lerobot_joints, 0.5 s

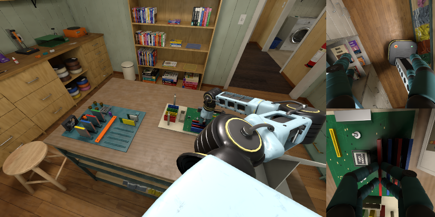R joints 104 130 -123 102 -108 68 50, 178 -615 63, 2 -8 -100, -32 94 -8, 0, tips 19 -9 129, 19 6 130, -19 7 130, -19 -9 130. L joints 99 104 -96 139 -90 93 -55, 299 357 232, 0 0 -100, 0 -100 0, 112, tips 19 66 131, 19 -66 131, -19 -66 131, -19 66 131. Torso joints 755. Base. Head -55 44. Camera 98 -67 659, 41 -59 -70, -82 -57 0
{"right_j1.pos": 104.1, "right_j2.pos": 129.8, "right_j3.pos": -123.0, "right_j4.pos": 101.8, "right_j5.pos": -107.8, "right_j6.pos": 67.8, "right_j7.pos": 49.6, "right_grip.pos": 0, "right_thumb_x.pos": 18.6, "right_thumb_y.pos": -9.5, "right_thumb_z.pos": 129.5, "right_index_x.pos": 18.6, "right_index_y.pos": 6.4, "right_index_z.pos": 129.9, "right_middle_x.pos": -18.6, "right_middle_y.pos": 6.7, "right_middle_z.pos": 130.0, "right_ring_x.pos": -18.6, "right_ring_y.pos": -9.3, "right_ring_z.pos": 130.1, "left_j1.pos": 98.8, "left_j2.pos": 103.7, "left_j3.pos": -95.9, "left_j4.pos": 138.8, "left_j5.pos": -89.5, "left_j6.pos": 93.2, "left_j7.pos": -54.8, "left_grip.pos": 100, "left_thumb_x.pos": 18.6, "left_thumb_y.pos": 66.1, "left_thumb_z.pos": 131.0, "left_index_x.pos": 18.6, "left_index_y.pos": -66.1, "left_index_z.pos": 131.0, "left_middle_x.pos": -18.6, "left_middle_y.pos": -66.1, "left_middle_z.pos": 131.0, "left_ring_x.pos": -18.6, "left_ring_y.pos": 66.1, "left_ring_z.pos": 131.0, "t1.pos": 754.7, "forward.pos": 0.0, "left.pos": 0.0, "turn_left.pos": 0.0, "pan.pos": -54.9, "tilt.pos": 44.0}

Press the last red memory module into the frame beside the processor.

{"right_j1.pos": 104.8, "right_j2.pos": 128.6, "right_j3.pos": -126.0, "right_j4.pos": 99.8, "right_j5.pos": -108.0, "right_j6.pos": 65.3, "right_j7.pos": 49.7, "right_grip.pos": 0, "right_thumb_x.pos": 18.6, "right_thumb_y.pos": 10.7, "right_thumb_z.pos": 118.8, "right_index_x.pos": 18.6, "right_index_y.pos": -23.0, "right_index_z.pos": 109.8, "right_middle_x.pos": -18.6, "right_middle_y.pos": -23.0, "right_middle_z.pos": 109.9, "right_ring_x.pos": -18.6, "right_ring_y.pos": 21.2, "right_ring_z.pos": 109.8, "left_j1.pos": 98.8, "left_j2.pos": 103.3, "left_j3.pos": -95.8, "left_j4.pos": 138.8, "left_j5.pos": -89.5, "left_j6.pos": 93.3, "left_j7.pos": -54.4, "left_grip.pos": 100, "left_thumb_x.pos": 18.6, "left_thumb_y.pos": 66.1, "left_thumb_z.pos": 131.0, "left_index_x.pos": 18.6, "left_index_y.pos": -66.1, "left_index_z.pos": 131.0, "left_middle_x.pos": -18.6, "left_middle_y.pos": -66.1, "left_middle_z.pos": 131.0, "left_ring_x.pos": -18.6, "left_ring_y.pos": 66.1, "left_ring_z.pos": 131.0, "t1.pos": 754.4, "forward.pos": 0.0, "left.pos": 0.0, "turn_left.pos": 0.0, "pan.pos": -54.9, "tilt.pos": 44.0}
